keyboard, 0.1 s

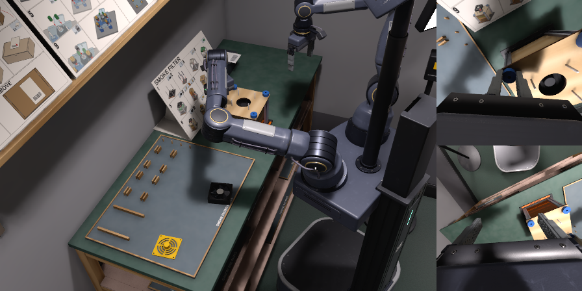R 246 1018 1482, 0 100 0, -69 0 -73, 110. L -68 1173 1422, 0 100 0, 83 0 55, 25. Base. Camera 1345, -5 70 71, 100 7 0

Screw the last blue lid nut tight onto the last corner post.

L> e1 z11
